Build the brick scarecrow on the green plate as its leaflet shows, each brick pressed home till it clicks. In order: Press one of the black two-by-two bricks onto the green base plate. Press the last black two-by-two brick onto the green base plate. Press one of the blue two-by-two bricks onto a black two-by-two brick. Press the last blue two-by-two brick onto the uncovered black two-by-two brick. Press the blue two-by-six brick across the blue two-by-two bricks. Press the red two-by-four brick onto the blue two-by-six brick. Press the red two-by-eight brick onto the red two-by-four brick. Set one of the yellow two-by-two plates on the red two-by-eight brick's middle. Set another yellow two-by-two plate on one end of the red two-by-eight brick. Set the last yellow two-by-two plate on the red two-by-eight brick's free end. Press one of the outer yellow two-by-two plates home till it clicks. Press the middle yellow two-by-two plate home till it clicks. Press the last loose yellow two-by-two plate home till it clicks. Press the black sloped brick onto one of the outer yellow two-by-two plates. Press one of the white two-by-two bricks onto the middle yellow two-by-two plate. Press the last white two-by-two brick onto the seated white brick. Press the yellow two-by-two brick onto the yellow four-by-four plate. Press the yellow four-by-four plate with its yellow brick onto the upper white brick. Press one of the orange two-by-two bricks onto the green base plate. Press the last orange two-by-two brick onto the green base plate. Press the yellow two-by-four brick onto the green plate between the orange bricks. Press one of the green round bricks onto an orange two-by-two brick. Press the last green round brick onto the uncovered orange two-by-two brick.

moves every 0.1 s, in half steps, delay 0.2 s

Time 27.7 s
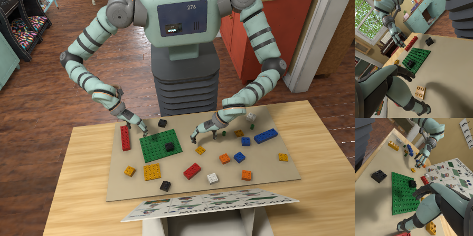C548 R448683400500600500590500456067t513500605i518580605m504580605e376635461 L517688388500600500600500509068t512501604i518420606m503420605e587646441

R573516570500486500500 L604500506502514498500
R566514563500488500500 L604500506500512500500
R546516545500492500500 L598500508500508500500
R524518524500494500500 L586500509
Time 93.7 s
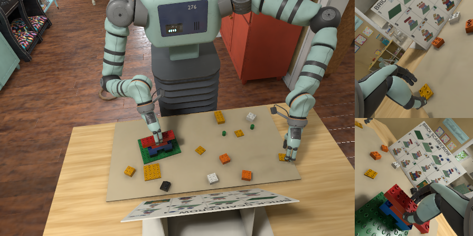C548 R469675382500600500532500405028t513519605i518560605m504561605e413661452 L590691370499600500514500599040t513487604i518435605m504435605e620601445

Rt503527490i499480494m500489497
hold
R500498502
R500502502i500481494
R498512502
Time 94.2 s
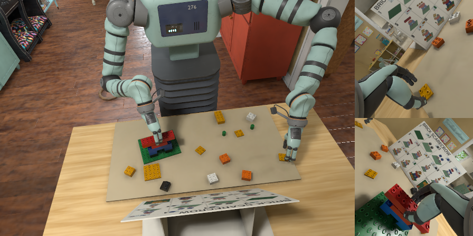C548 R469675382500600500532500405026t513521604i517559605m504560605e413661452 L590691370499600500514500599040t513487604i518435605m504435605e620601445

R498524502
R498530502
R498534502
R498526502
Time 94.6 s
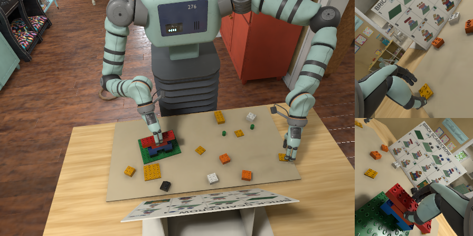C548 R469677382500600499532499405025t513521604i517559605m503559605e413661452 L590691371499600500514500599040t513487604i518435605m504435605e620601444

hold
hold
R498504502t502521493i500487496m500494498
R500498502t501508498i500495499m500498499
R498492500t501500500i499500500m500501500
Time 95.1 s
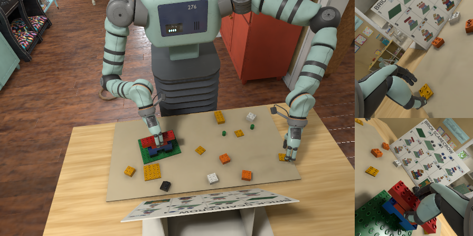C548 R469679382500600499532499405025t513521604i517558605m504559605e412661454 L590691370499600500514500599040t513487604i518435605m504435605e620601444

R498484500t500499500i500501500m500501500
R498478500500502500500t500499500i500501500m500501500
R498478502t500499500i500502500m500502500
R498484502t500494500i500505500m500506500
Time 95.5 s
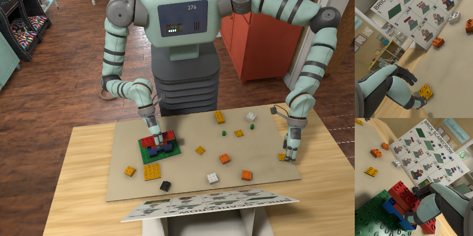C548 R469678382500600500532500405029t513518604i517560605m503560605e413661453 L590691370499600500514500599040t513487604i518435605m504435605e620601444

Rt500493500i500507500m500506500
Rt500495500i500505500m500504500
Rt500498500i500501500m500501500
Rt500505500i500497500m500497500
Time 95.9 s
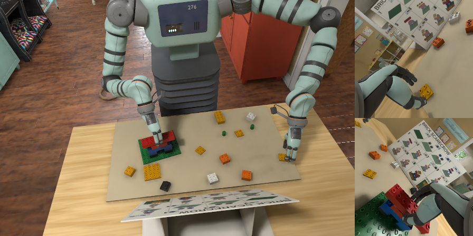C548 R469675382500600500531500405039t513514604i517565605m503566605e413661452 L590691370499600500514500599040t513487604i518435605m504435605e620601445

Rt500510500i500491500m500492500
Rt500511500i500488500m500489500
Rt500506499i500496500m500498500
Rt501516496i500491498m500497499
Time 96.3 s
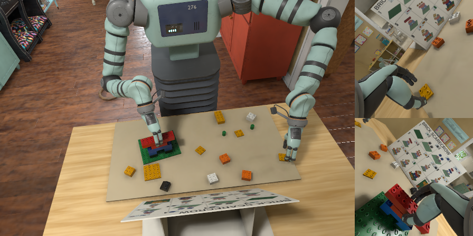C548 R469675381500600500531500405038t513515605i517565605m503565605e413661452 L590691370499600500514500599040t513487604i518435605m504435605e620601445

Rt502526491i500485495m500493497
Rt503528490i500483494m500491497
R500498502t503528489i499480494m500489497
hold
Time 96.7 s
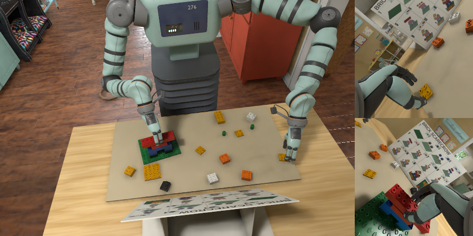C548 R469675382500600500531500405026t513521604i518560605m503560605e413661452 L590691370499600500514500599040t513487604i518435605m504435605e620601445

Ri499481494
R498500502
R498512502
R498524502
R498532502
R498536502
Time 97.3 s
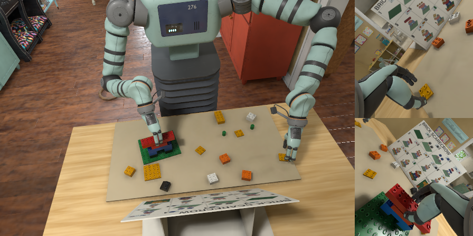C548 R469676382500600499531499405025t512521604i517559605m503560605e413661452 L590691370499600500514500599040t513487604i518435605m504435605e620601445

R496528502
R496512502
hold
hold
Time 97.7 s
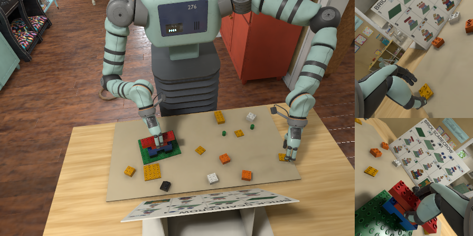C548 R469680382500600499531499405025t513521604i517559605m503559605e413661453 L590691370499600500514500599040t513487604i518435605m504435605e620601444

R498504502t501515496i500491498m501495499
R500500502t500501500i500499500m500499500
R500498502t500499500i500501500m500501500
R498492502i500501500m500502500
R498476502t500499500i500502500m500502500
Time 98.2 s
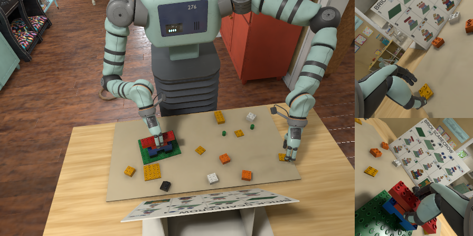C548 R469679381500600500531500405028t512519604i517560605m503560605e413662453 L590691370499600500514500599040t513487604i518435605m504435605e620601444

R498458502t500499500i500502500m500503500
R500454500500502500500t500494500i500505500m500504500
R500460500t500495500m500503500
R498476502i500502500
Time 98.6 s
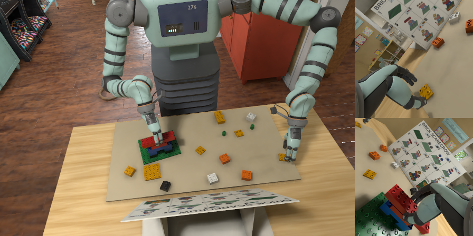C548 R469673381500600500531500405032t512518604i517562605m503563605e414661452 L590691370499600500514500599040t513487604i518435605m504435605e620601445

R498490502
R498496502
hold
Rt501503500i501498500m501497500
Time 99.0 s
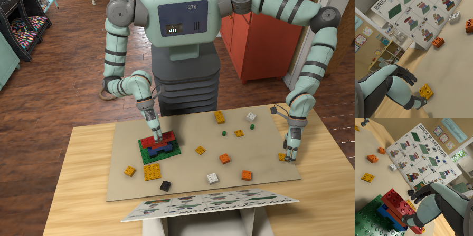C548 R469670381500600500530500405039t512513604i517565605m503565605e416661449 L590691370499600500514500599040t513487604i518435605m504435605e620601445

Rt501506500i501495500m501495500
Ri500496500
Rt500504500i500496500m500495500
Rt500504500i500496500m500495500
Ri500496500m500495500
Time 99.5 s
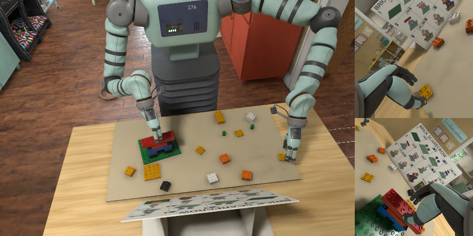C548 R469669381500600500530500405031t513518604i518561605m504561605e416661449 L590691370499600500514500599040t513487604i518435605m504435605e620601445

Rt500504500i500496500m500495500
Rt500504500i500496500m500495500
Rt500504500i500496500m500495500
Rt500504500i500496500m500495500
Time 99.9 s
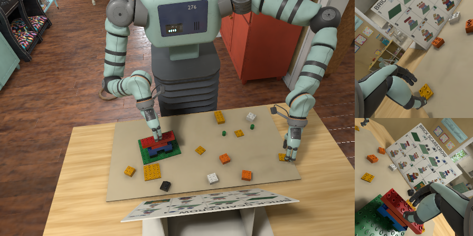C548 R469670381500600500530500405022t513521604i518557605m504555605e416661449 L590691370499600500514500599040t513487604i518435605m504435605e620601445

Rt500504500i500496500m500495500
Rt499504500i500496500m500495500
Rt499504500i500496500m500495500
Rt500504500i500495500m500495500
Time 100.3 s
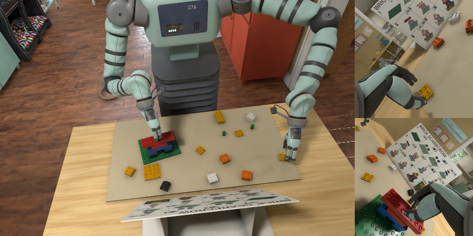C548 R469670381500600500530500405011t513526604i518552605m504549605e416661449 L590691370499600500514500599040t513487604i518435605m504435605e620601445

Rt500505500i500495500m500496500
Rt500505500i500495500
Rt500505500i500495500
Rt500502500i500498500
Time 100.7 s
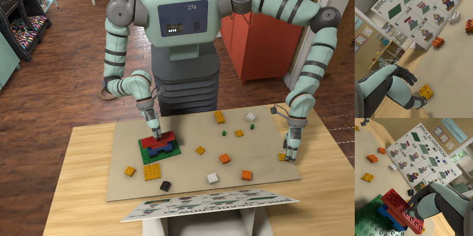C548 R469670381500600500530500405001t513531605i518547605m504543606e416661449 L590691370499600500514500599040t513487604i518435605m504435605e620601445

Rt501508497i499494497m500497498
Rt502517493i498488495m500494497
Rt502520492i499488495m500494497
Rt502513495i500494497m500497498
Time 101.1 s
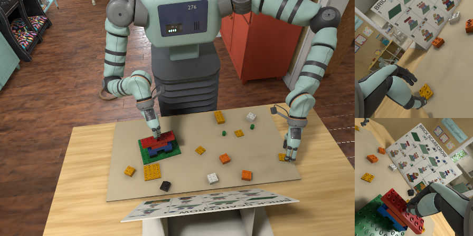C548 R469670381500600500530500405000t512534605i518542605m504542605e416661449 L590691370499600500514500599040t513487604i518435605m504435605e620601445

Rt502503499i503501500m500501500
Rt502502499
hold
R498500502t501504498m500499500
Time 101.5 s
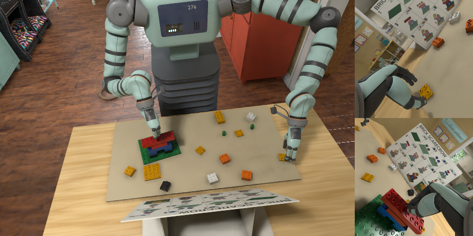C548 R469670381500600500530500405000t511534604i517540605m503541605e416661449 L590691370499600500514500599040t513487604i518435605m504435605e620601445

R498504502
R500506502
R500508502
R498514502
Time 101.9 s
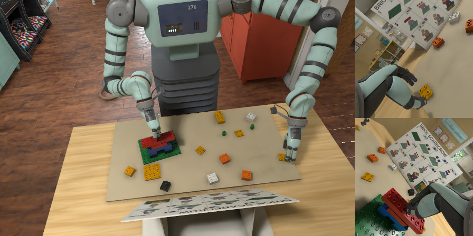C548 R469671381500600500530500405000t511534604i518540605m503541605e415661450 L590691370499600500514500599040t513487604i518435605m504435605e620601445

R498518502
R498526500t502513495i500495497m501496498
R498528498t505523489i499488493m501493495
R496526498502500500500t506527486i498486491m501491494
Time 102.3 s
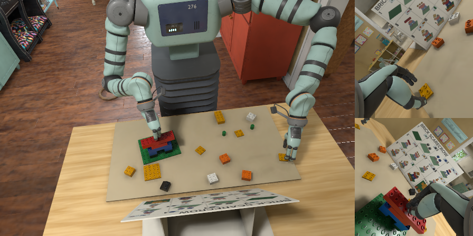C548 R469672382500600499530499405000t510535603i518540605m503541605e415661450 L590691371499600500514500599040t513487604i518435605m504435605e620601444

R496522496t505523489i499488493m500489496
R494506497m501491497
R494490499t506523488
R496480500m501491496
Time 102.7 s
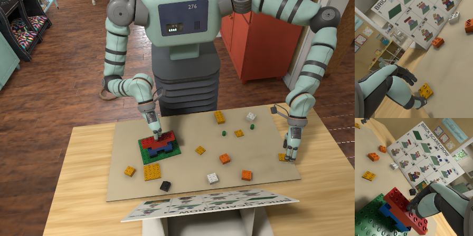C548 R470673381500600500530500405000t510538602i516536603m504538604e415661450 L590691371499600500514500599040t513487604i518435605m504435605e620601444

R498474502t506520491i500490495m501494496
R498480504t506521490i499489494
Rm502493495
R500496504t505518491i499490495m502494496
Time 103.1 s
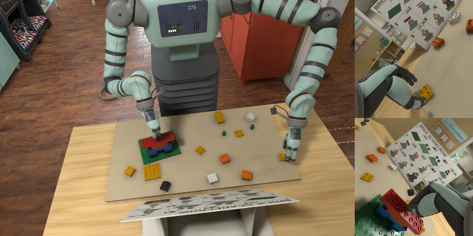C548 R469669381500600500530500405000t510540602i517537603m502540605e416661449 L590691370500600500514500599040t513487604i518435605m504435605e620601444

Rt505522488i498487493m501491495
R502498500t504518489i498489494m499492495
R520490502500494500500t503508495i500498498m500500498
R542482504500486500500t501486501i502516503m499514502
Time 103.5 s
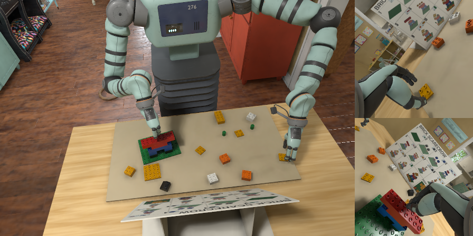C548 R469669381500600500530500405000t511541602i518537604m504542605e416661449 L590691370499600500514500599040t513487604i518435605m504435605e620601445

R568484503500478500500t501475502i503528504m499524502
R588492505500470500500t501474503i501525503m500518501
R594508507500468500500t500481501i500515500m501512499
R594526507500470498500i499506499
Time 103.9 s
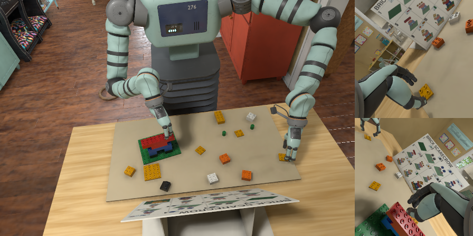C548 R481667382499600500542501409019t511526603i520557607m502559607e421660444 L590691370500600500514500599040t513487604i518435605m504435605e620601445

R584546504500472498500i499502499
R570562503498476498500t501498500
R554572501498480498500
R542574500500484498500t501500501i499500500
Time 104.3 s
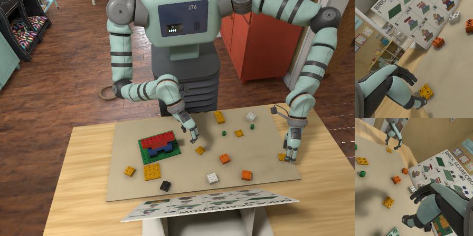C548 R501675382499600501561501421041t511513604i519566606m503566606e430659438 L590691370499600500514500599040t513487604i518435605m504435605e620601445

R524560498500490498500
R510540499498496498500i499500499
R504518502
hold
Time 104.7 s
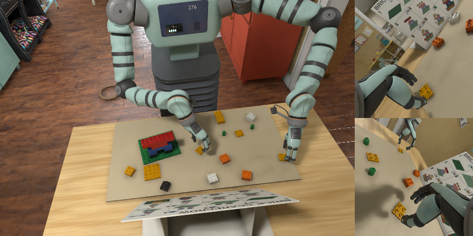C548 R509689382499600501569501428041t512512605i518566606m503566606e433659438 L590691370499600500514500599040t513487604i518435605m504435605e620601445

R498498502
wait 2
Rt500498500i499503501m501496498
Rt500491501i498511502m501482489
Rt501483500i497515500m501473473
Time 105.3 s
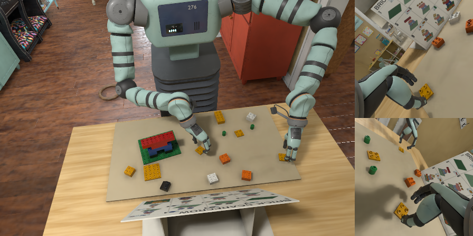C548 R510691382500600500569500428041t512513605i518566605m503566606e433659439 L590691370499600500514500599040t513487604i518435605m504435605e620601445

Rt500481498i496518497m501478466
Rt500486498m501489473
R498498502m501497484
hold
